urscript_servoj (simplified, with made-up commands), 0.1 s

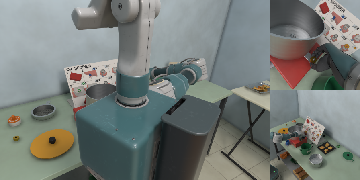R joints 64 93 -86 91 112 -33 -17, 461 -486 887, -1 17 -99, 100 8 0, 22, tips 15 28 125, 25 65 127, 6 65 127, -10 40 66, -21 39 59. Torso joints 698. Base. Camera -165 294 1488, 51 -73 -46, -80 -59 6
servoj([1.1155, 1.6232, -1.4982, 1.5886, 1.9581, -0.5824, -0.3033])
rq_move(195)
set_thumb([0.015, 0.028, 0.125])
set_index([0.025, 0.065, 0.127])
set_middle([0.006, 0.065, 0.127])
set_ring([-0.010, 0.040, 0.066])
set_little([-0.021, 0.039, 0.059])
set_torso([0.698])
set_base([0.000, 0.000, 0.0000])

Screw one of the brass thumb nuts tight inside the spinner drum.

servoj([1.1145, 1.6249, -1.4998, 1.5908, 1.9578, -0.5826, -0.3031])
rq_move(235)
set_thumb([0.016, 0.039, 0.120])
set_index([0.022, 0.057, 0.123])
set_middle([0.006, 0.060, 0.123])
set_ring([-0.010, 0.040, 0.064])
set_little([-0.021, 0.039, 0.058])
